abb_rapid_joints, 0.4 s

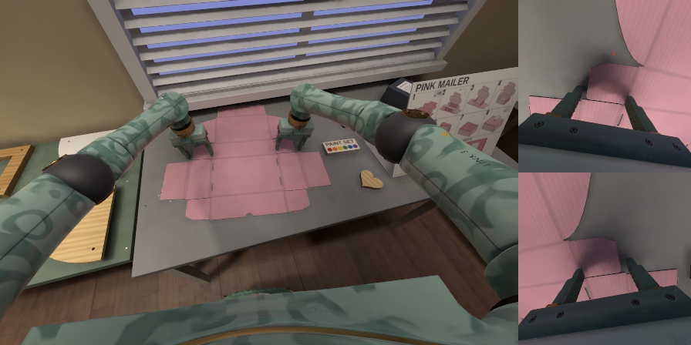R joints 79 15 -90 40 111 -83 50, 621 -171 17, 0 11 -99, -1 -99 -11, 77. L joints 70 11 -62 40 91 -94 51, 621 163 17, 0 -11 -99, -1 -99 11, 76. Torso joints 300. Base. Head -6 56. Camera 149 -8 563, 56 -6 -83, -11 -99 0
T_ROB_R: MoveAbsJ [79.0,14.6,-89.8,40.3,110.7,-82.5,49.6], vmax, fine, tool0;
T_ROB_R: g_MoveTo 76.7;
T_ROB_L: MoveAbsJ [70.3,11.5,-62.2,39.7,90.5,-94.3,50.9], vmax, fine, tool0;
T_ROB_L: g_MoveTo 76.5;
Set_torso [299.8];
Set_base [0.0,0.0,0.0];
Set_head [-6.1,56.0];

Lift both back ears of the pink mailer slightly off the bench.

T_ROB_R: MoveAbsJ [79.5,12.2,-91.3,40.1,108.8,-83.2,52.9], vmax, fine, tool0;
T_ROB_R: g_MoveTo 77.0;
T_ROB_L: MoveAbsJ [71.3,8.7,-63.6,37.4,88.9,-94.9,52.7], vmax, fine, tool0;
T_ROB_L: g_MoveTo 76.9;
Set_base [0.1,-0.1,0.0];
